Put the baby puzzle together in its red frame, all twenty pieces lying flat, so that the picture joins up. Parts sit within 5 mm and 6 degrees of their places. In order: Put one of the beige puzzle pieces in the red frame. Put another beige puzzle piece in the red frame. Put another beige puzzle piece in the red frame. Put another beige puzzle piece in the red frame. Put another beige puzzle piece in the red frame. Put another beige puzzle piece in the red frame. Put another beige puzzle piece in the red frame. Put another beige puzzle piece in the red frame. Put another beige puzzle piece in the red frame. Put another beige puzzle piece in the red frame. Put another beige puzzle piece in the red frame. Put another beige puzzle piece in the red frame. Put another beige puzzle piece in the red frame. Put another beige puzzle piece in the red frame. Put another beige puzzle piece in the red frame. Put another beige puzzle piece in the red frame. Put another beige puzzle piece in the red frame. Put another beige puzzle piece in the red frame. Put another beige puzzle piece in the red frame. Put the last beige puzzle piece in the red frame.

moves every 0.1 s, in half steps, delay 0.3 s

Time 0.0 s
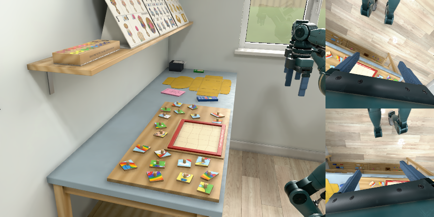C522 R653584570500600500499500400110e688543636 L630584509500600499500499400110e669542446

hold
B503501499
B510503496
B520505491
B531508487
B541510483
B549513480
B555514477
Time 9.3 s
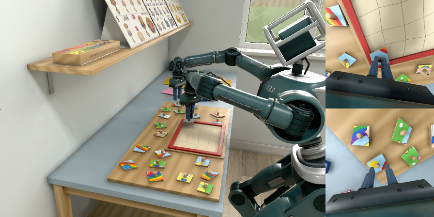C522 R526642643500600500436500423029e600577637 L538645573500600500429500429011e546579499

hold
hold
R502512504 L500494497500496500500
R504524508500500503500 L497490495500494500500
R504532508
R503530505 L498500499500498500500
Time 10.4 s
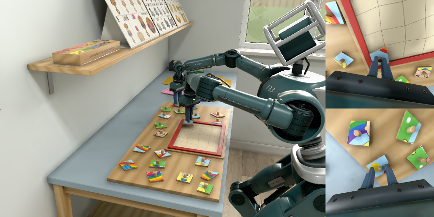C522 R526649644499600500436500423029e600580638 L537646572500600500432500427011e546579498

L497508503
hold
L500504500
hold
hold
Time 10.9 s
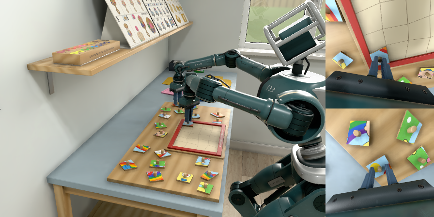C522 R527649644499600500436500423029e600580638 L537648573500600500432500427011e546581500

R500500500498500499470 L498504499500500500519
hold
hold
hold
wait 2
R500492500 L500492500
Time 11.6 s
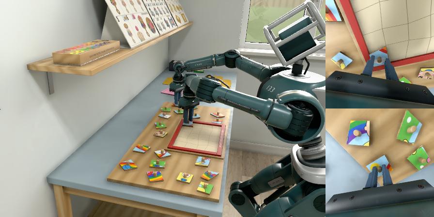C522 R527649644500600499436499423011e600580638 L537648573500600500432500427030e546581500

R500476500 L500480500
R500462497500502500500 L498472499
R499458492500506500500 L495472493500496500500
R499462479501516498500 L488476483500492500500
R499472460501528498500 L480482471500488500500
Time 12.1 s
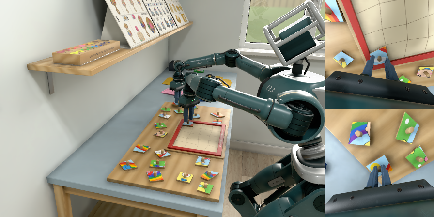C522 R527645644500600499436499423010e601578638 L537645573500600500432500427030e546579499

R499482432501548498500 L464488449500482500500
R497488397500574500500e491468482 L444490423500470500500
R496490372498590499500e483462473 L431490401501462498500
R499490367498596499500 L428490396501460498500
R499492367498598499500 L429494397498460499500
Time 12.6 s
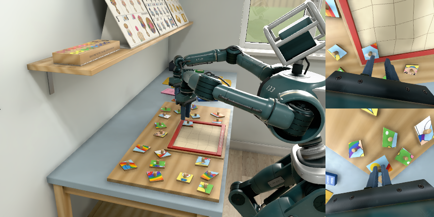C522 R526638630500600500413500451010e600572636 L529641562500600500443500418030e543576489

R499494367500600497500 L431496399498460499500e494490422
R498496364501600498500 L428496396500460500500
R498498364501600498500e459462427 L428496396500460500500
R497500365500600500500e460464420 L428500396499458502500
R497502368500600500500e461470413 L429502397499458502500
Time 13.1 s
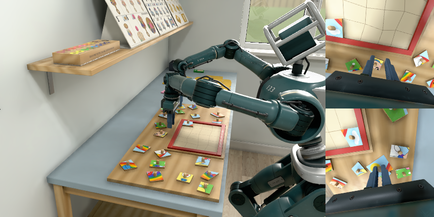C522 R525636594500600500407500536010e591563624 L510639535500600501477501403030e540574466

R499502367500600500500e463474407 L428502396500460500500
R497504365500598500500e465480398 L428504396500460500500
R496506367500598500500e468486391 L426506398500460500500
R497508368500598500500e470502398 L428510399498460499500
R498508374500594500500e474514406 L433508403498462499500
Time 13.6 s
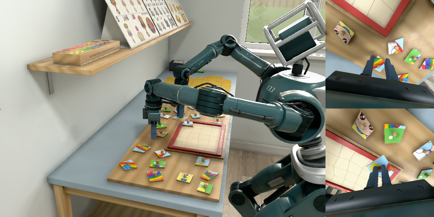C522 R524637558500600500470500595010e581555600 L491639507500600501514501401030e540575451

R498510384500586500500e475530420 L439508411499466502500
R497510407500570500500e478536442 L452510429499472502500
R500518438498548499500e481536466 L467510452499482502500
R498522467500526500500e486532486 L481510476499490502500
R499524486500510500500e490528500 L492510491
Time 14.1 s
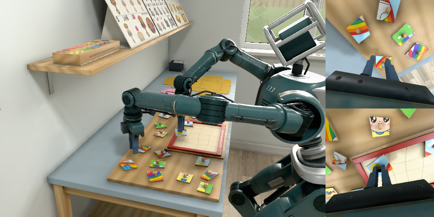C522 R523639527500600500547500588010e574560577 L475642483501600500545500411030e540580447

R500520497 L498508499
R500514503
R499506502
R500502500
hold
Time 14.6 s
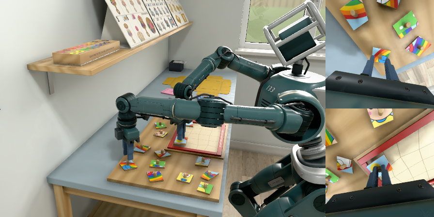C522 R523644523500600500557500582010e572566575 L473644480500600500549500413030e540581448

hold
hold
R499500502500508500500 L498512499
R497502503500512500500 L497524497
R497506500500510500500 L497532497
R498510499 L498530499
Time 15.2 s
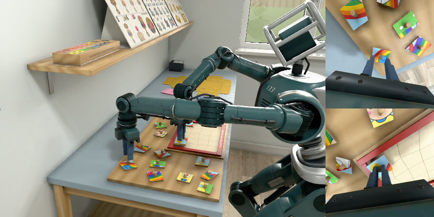C522 R523645523500600500557500582010e572566575 L473644480500600500549500413030e540582448

R495510496 L500522500
R491508495e494518501 L500512500
R493508496e495520506
R498508499e495516506
R500506500
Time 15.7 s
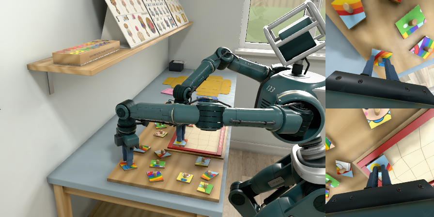C522 R522646523500600500562500579010e571568574 L472650480500600500549500413030e539585448

hold
hold
hold
R500500500499500502519 L500500500500500500470
hold
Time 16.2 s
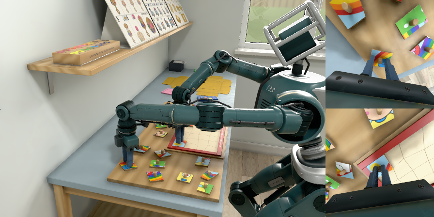C522 R522648522500600500562500579010e570570575 L472651480500600500549500413030e539585448

R500500500500500500500
hold
hold
hold
R500492500 L500492500
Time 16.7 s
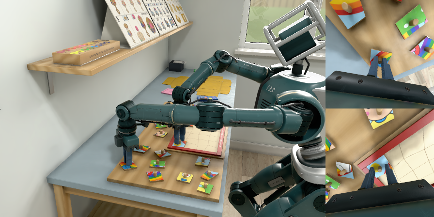C522 R522648522500600500562500579029e570570575 L472651480500600500549500413011e539585448

R500480500 L500478500
R500472503500498500500 L504464501501496498500
R504470508500494500500 L507456504501492498500
R513476516500488500500 L516460508500484500500
R524480525500480500500 L526472516500474500500
R537484543500464500500 L545482527500456500500
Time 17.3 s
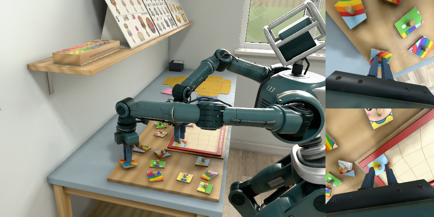C522 R522644523500600500561500579029e571567576 L473645480501600500551500414011e540582447

R556488567500446500500 L568486540501432498500
R570488584499434502500 L586488550501414498500e520462467
R575490588499430502500 L592490555501406498500e519460477
R577492589500426500500 L593494557501404498500e516464487
R578496591501426498500 L592496555501404498500
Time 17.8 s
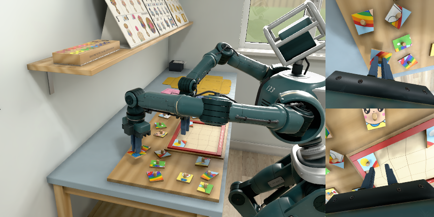C522 R530640532500600500538500592029e575562588 L482640485500600500576500435011e543577442

R578498591501426498500 L595498555501402498500
R578502593500426500500 L595502558501402498500
R577506592500428500500e576512594 L593504557500404497500e506464521
R577508592501426498500 L593508557500402497500e506462531
R575510588501428498500 L590508554501406498500e505464535
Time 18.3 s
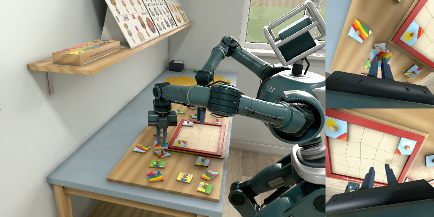C522 R552638558499600500467500594029e592560621 L509638501499600500597500523011e547566439

R567510579500436500500 L581510546501416498500e506468536
R555510566500448500500 L566512539501430498500
R538508545501464498500 L547520528501450498500
R521506525501480498500 L526524516500472500500
R507506511503492500500 L509526505500488500500
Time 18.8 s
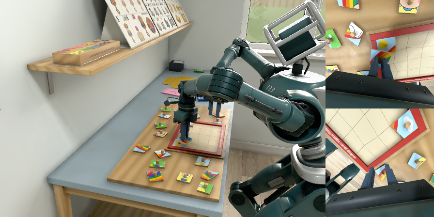C522 R571640580499600499418500557029e614567642 L532640515500600500550500587011e548557448

R502506504 L502522501
L498514499
L500506500
hold
hold
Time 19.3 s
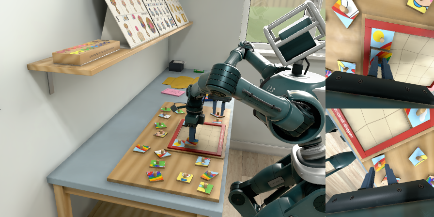C522 R575642585500600500411499546029e618569644 L537646518500600500533500594011e547558451

hold
R500514500 L501502498500498500500
R500526500 L501504498
R501532498 L501508498500498500500
R501530498 L500510497
R500522500 L495510496
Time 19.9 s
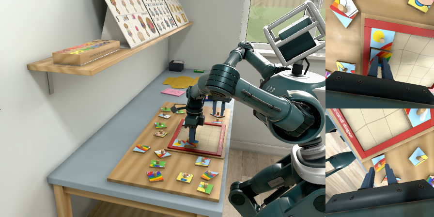C522 R575644585500600500411500546029e617570644 L537647518500600500533500595011e547558451

R499510502 L491508495
R500504500 L493506496
R500502500498500499500 L496508499
R500500500
hold
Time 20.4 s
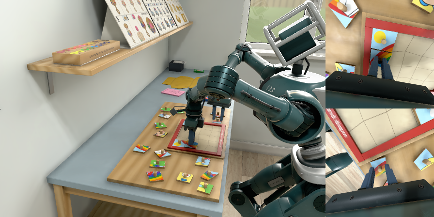C522 R575649585500600500411500546029e615572644 L536649517500600500532500595011e547559451

hold
R500500500500500500470 L498504499500500500519
hold
hold
hold
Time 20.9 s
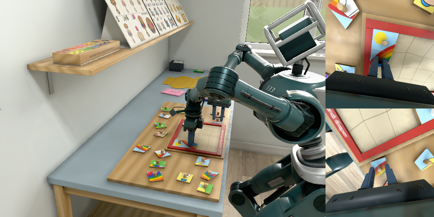C522 R575649585500600500411500546029e615572644 L536649517500600500532500595013e546559451

hold
hold
R500492500e503492500 L500492500
R500476500e507484498 L502478501
R497464497 L501470498
R492458494502504501500 L502470491
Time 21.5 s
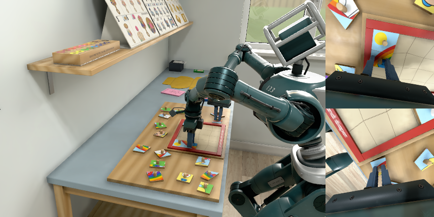C522 R575649585500600500411500546010e616572644 L535650517500600500532500595030e546559451

R486462486500512500500 L504476483
R478470477500520500500 L507480470
R459480458500536500500 L512486448
R436486436500556500500e420464439 L519490417e527516408
R421490419500568500500e407464421 L523492397e536540382
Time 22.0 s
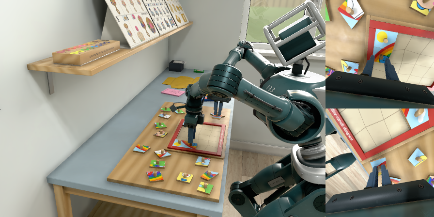C522 R573640583500600500414500551010e614566642 L536643514500600500532500595030e549556446

R418492414500572500500e411472413 L525494391e544556375
R418496414500572500500e419482410 L525500391e555568380
R417498416500574500500e427488406 L525504391e567572387
R415504414500574500500e433498403 L523508394e576578399
R415506414500574500500e439504401 L521508406e576574418
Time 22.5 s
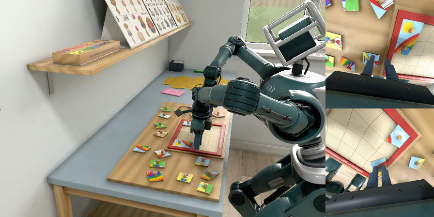C522 R555637564500600500453500588010e592559622 L542640491500600501532499595030e560567417

R419510420499570502500 L517508423e566556443
R427512429500562503500 L512506448e546536466
R442514444502550501500 L507506472
R461520462500536500500 L503506487
R477524481499520502500 L501506496
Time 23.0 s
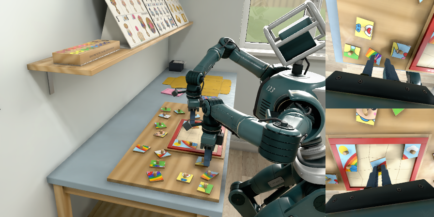C522 R534638542500600500516500599010e577560596 L547642467500600501532499595030e578583398

R491526492
R498520499
R502514501500500500500
hold
R499502502
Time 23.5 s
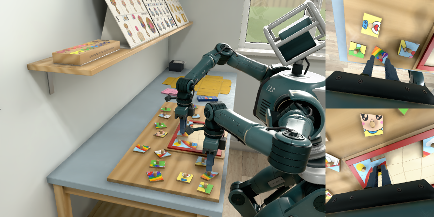C522 R526643535500600500538500593010e573565589 L548643465500600500532500595030e579585397

R499500502
hold
hold
R499496502 L499512502
R496494502 L500526503
